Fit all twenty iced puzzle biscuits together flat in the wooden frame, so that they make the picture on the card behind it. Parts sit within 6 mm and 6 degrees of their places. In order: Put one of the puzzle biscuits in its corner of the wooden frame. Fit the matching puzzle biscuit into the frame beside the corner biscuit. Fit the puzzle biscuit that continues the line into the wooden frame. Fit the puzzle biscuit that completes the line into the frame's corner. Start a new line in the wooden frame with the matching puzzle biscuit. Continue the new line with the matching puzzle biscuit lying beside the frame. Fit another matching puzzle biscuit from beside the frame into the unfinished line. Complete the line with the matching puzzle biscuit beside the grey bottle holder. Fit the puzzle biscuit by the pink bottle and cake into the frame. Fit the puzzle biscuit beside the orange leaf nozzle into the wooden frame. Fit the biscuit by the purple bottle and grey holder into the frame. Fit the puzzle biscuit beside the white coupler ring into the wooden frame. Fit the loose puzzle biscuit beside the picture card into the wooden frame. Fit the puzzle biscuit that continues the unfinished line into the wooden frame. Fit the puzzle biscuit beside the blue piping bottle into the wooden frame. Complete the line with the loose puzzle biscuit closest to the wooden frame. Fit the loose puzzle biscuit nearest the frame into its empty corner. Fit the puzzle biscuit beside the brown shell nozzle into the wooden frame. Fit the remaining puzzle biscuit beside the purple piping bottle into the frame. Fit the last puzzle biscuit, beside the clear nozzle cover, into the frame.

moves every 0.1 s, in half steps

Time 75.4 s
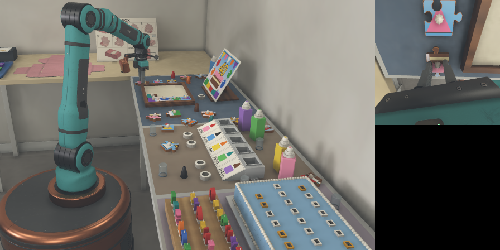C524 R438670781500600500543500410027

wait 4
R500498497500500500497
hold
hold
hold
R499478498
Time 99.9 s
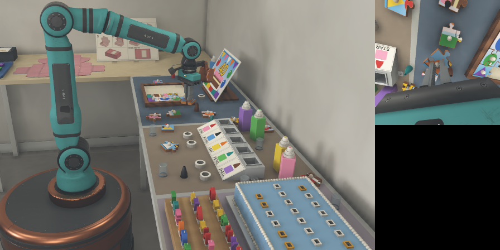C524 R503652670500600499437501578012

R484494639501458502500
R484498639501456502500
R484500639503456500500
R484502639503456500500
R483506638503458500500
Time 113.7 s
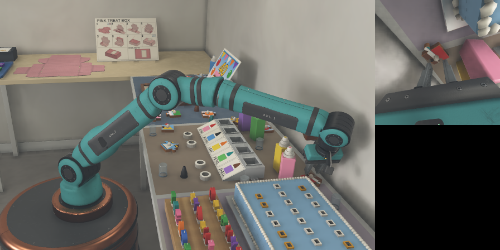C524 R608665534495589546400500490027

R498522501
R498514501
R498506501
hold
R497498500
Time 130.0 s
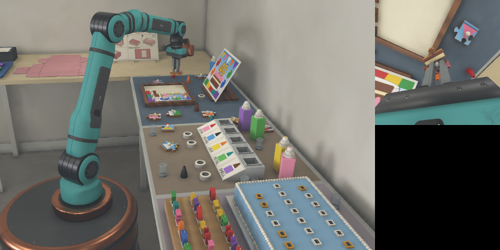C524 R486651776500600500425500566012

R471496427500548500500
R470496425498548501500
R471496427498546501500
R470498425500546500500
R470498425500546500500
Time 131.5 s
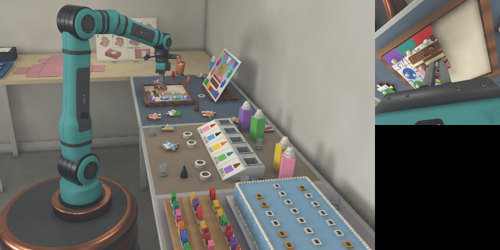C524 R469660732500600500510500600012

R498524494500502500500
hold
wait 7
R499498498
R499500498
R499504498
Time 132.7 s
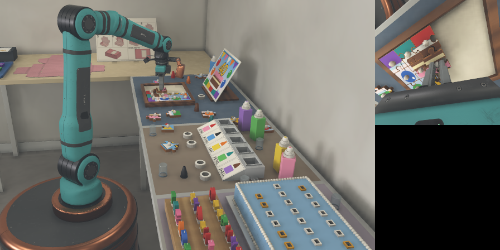C524 R469662732500600500510500599012

R499508498
R499510498
R499510498
R499508498
R499508498
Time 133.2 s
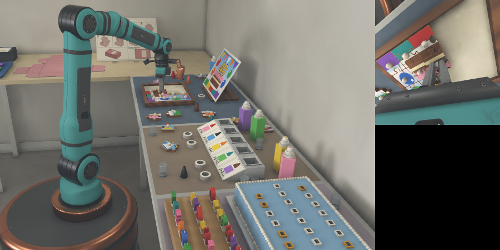C524 R469665732500600500510500600012

R499506498
R499506498
hold
hold
R499498498
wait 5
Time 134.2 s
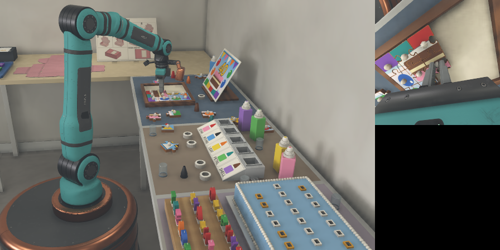C524 R469666732500600500510500600012

R499498498500500500515
hold
hold
hold
R500490497
R500474497
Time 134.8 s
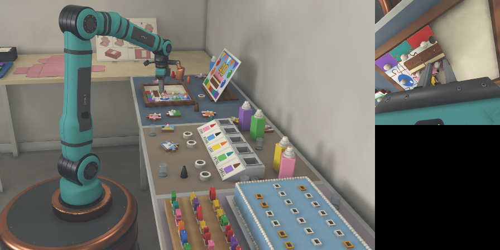C524 R469666732500600500510500600027

R506458491500496500500
R523448473500486500500
R545448454500474500500
R568458434502464499500
R581470425500458500500
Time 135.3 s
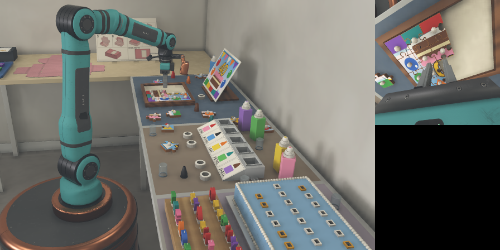C524 R476657726500600500497500600027

R585480420500456500500
R585486420500454500500
R582490422500454500500
R580492423499454498500
R577492426499454498500
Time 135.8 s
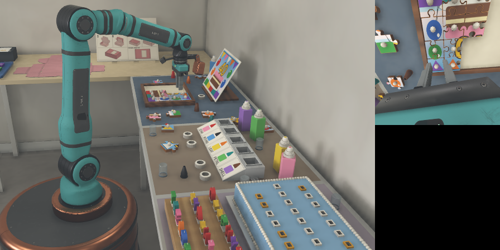C524 R494654709499600500464500593027

R575494427500454497500
R575496430502454499500
R575498430500456500500
R575498430499456498500
R575498430499454498500
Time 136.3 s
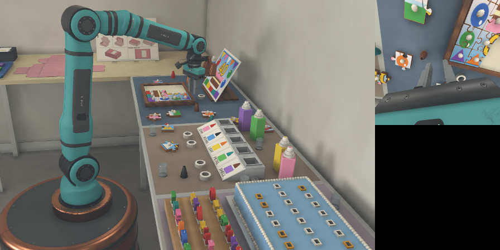C524 R511654694499600500434499575027

R575496430499454498500
R575496430500454500500
R575498430500454500500
R574500428500454500500
R575500427499456498500
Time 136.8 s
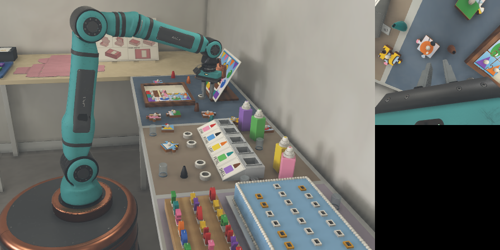C524 R528654679499600500412499548027

R578500424499456498500
R583500424499454498500
R584502422500454500500
R582504422500458500500
R576506428500462500500
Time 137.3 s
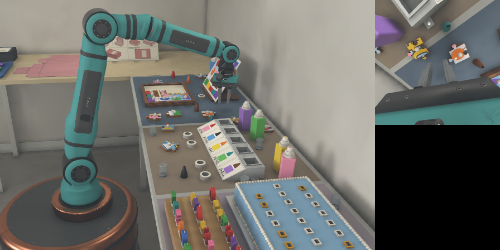C524 R546655662499600500401499516027

R565508437499468498500
R551514452499476498500
R532522469499486498500
R514524485
R502518496
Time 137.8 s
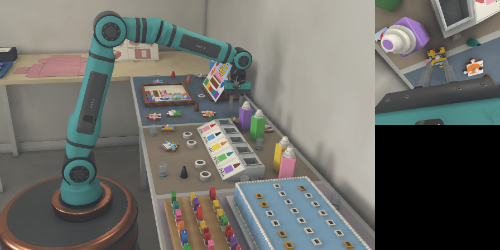C524 R556659652500600500400500499027

hold
hold
hold
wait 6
R496496501
hold
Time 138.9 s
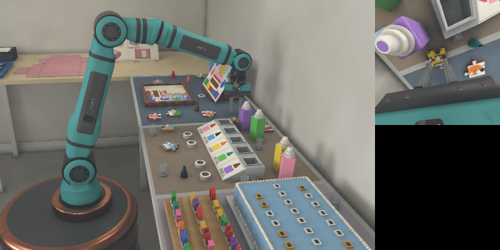C524 R556660652500600500400500499027

hold
R498498501
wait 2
R500504500
R500514500
R501524502
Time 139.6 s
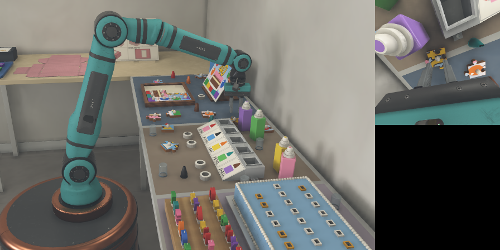C524 R556661653500600500400500499027

R500532503
R498534501
R497534500
R499526498
R500518500
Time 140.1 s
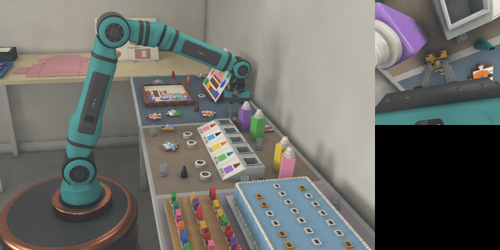C524 R556668653500600500400500499027

hold
R497504500
R497500500
R497498500502500499483
hold
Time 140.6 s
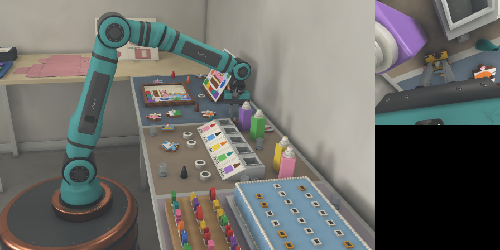C524 R556670653500600500400500499013

hold
hold
hold
R498498501500500500497
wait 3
R499478498
R497456500
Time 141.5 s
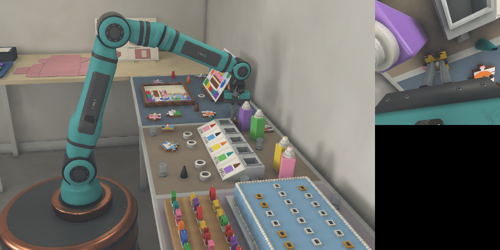C524 R556668653500600500400500499012

R494430502500504500500
R490420507500510500500
R478430524500524500500
R464450539500536500500
R454470549500544500500
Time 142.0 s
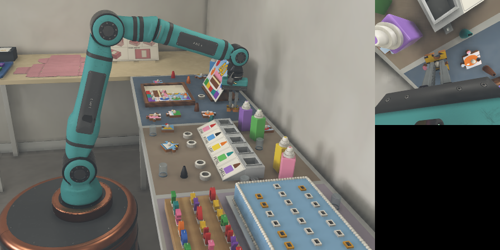C524 R552655657500600500401500514012

R451480551500546500500
R453488550500548500500
R453488550500548500500
R454492549500548500500
R456492548500548500500
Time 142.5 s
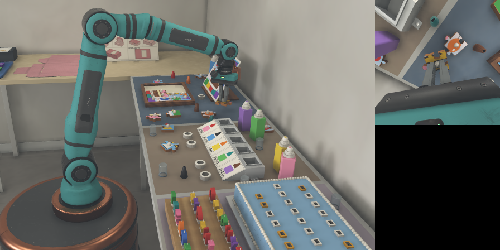C524 R542653669500600500413500549012

R456494545500548500500
R456494545500546500500
R458494544503546500500
R458494544503546500500
R459496543500548500500
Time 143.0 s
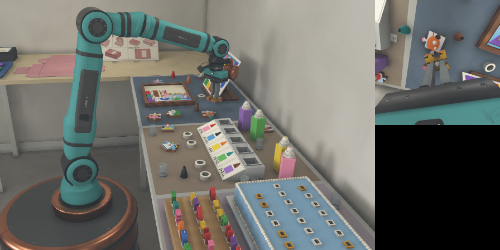C524 R533652678500600500435500576012

R459496543500548500500
R459496543500548500500
R459496543500546500500
R460496540500546500500
R460498540500546500500
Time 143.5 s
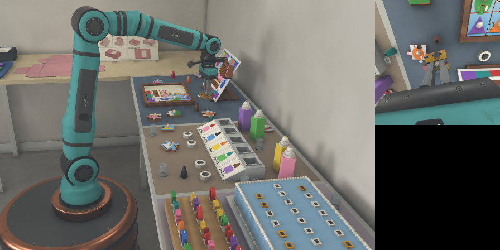C524 R525651688500600500466500594012

R461496539500548500500
R461496541500548500500
R461496541500548500500
R461498541503548500500
R460498540503548500500
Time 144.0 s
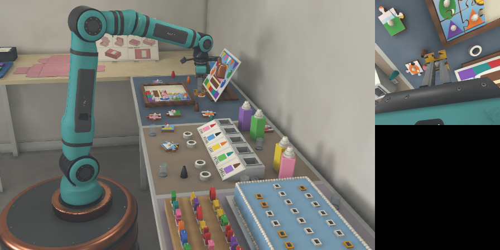C524 R517651697500600500503500600012

R460498540500546500500
R460498540500546500500
R461498541500546500500
R461498541500548500500
R461498541500548500500
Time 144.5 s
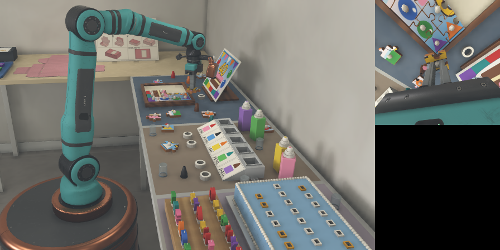C524 R508651706500600500538500593012

R460500540500548500500
R458500541501546502500
R458500541501546502500
R458500544501548502500
R458500544500548500500
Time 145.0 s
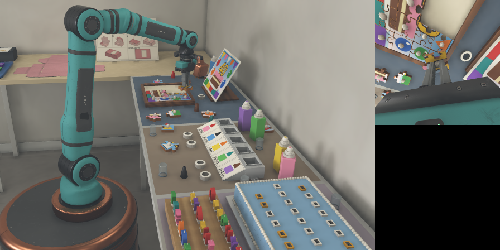C524 R499652716500600500568500573012

R456500545500548500500
R456502545500546500500
R456504548500546500500
R456506548500548500500
R454506549500548500500
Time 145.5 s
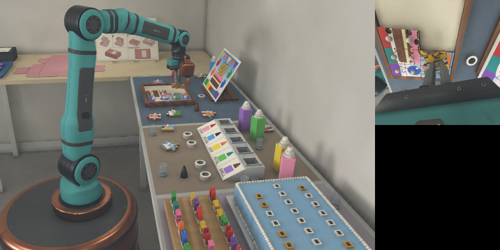C524 R490653726500600499590500544012

R455510546501546502500
R456514545501542502500
R465522536501536502500
R473528527500528500500
R485532514500516500500
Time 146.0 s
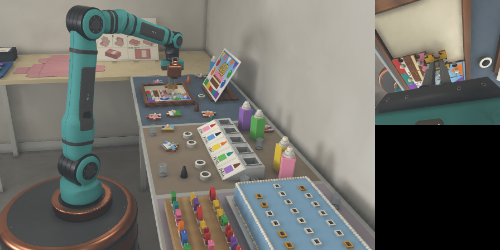C524 R482658735500600499599500517012

R492532503
R497520500
hold
R499500498
hold
R499498496502502499500
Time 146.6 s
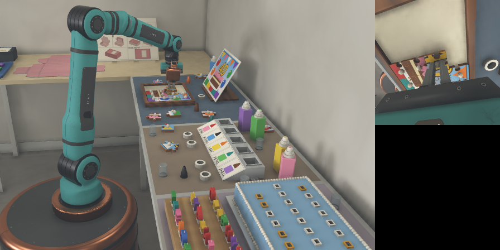C524 R482662736500600499599501516012

hold
hold
R499496498500500500500
hold
hold
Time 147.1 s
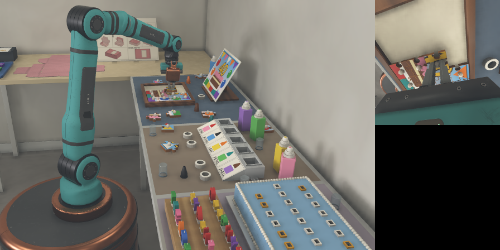C524 R482662735500600500599500515012

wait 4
R500496497
hold
hold
R498498497
R498502497
R499504498
R499506498
R499508498
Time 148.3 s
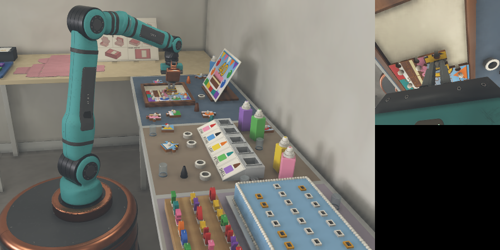C524 R482663735500600500599500515012

R499510498
R500512497
R499494498
hold
hold
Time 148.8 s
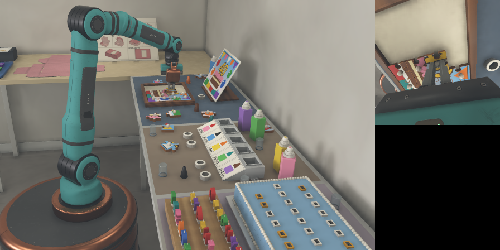C524 R482664735500600499599501515012

hold
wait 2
R500496497
R500492497
R500490497
R499490498
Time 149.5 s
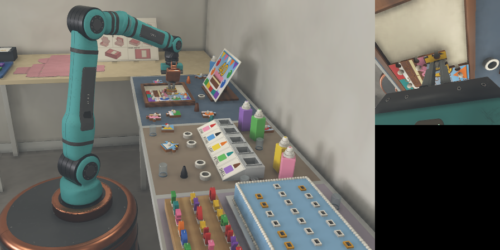C524 R482663735500600500599500515012

R498494497500498500500
R498498497
R498502497
R499506498
R499510498
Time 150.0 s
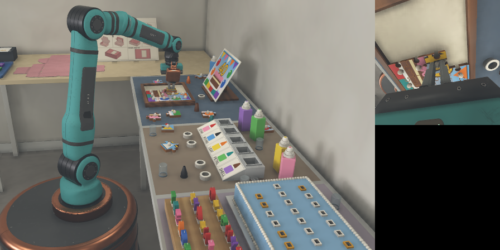C524 R482663735500600499599500516012

R499510498
R499510498
R499496498
hold
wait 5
R500492497
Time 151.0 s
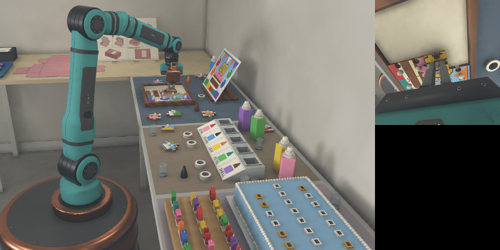C524 R482664735500600499599500516012

R500488497
R499488498500502497500
R499492498499502496500
R499498498
R499502498
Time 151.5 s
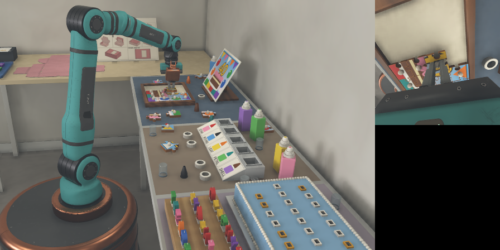C524 R482662735502600499599499515012

R499506498
R499508498
R499508498
R499496498
R499496498
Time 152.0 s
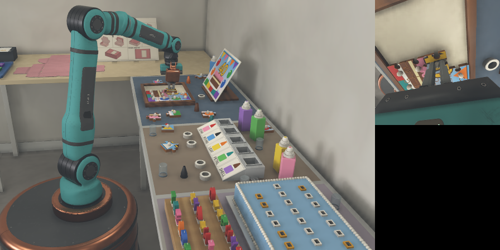C524 R482664735501600499599499515012

hold
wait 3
R499478498
R500460503
R499442523
R499440548
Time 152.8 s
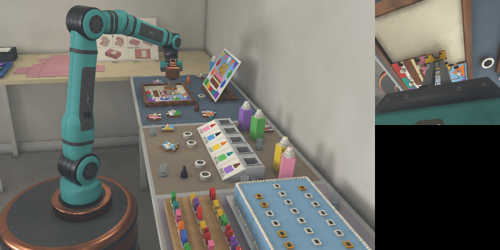C524 R482658736502600499599498515012

R498450584
R498466608501500502500
R497482624
R498492628
R497498630501500502500
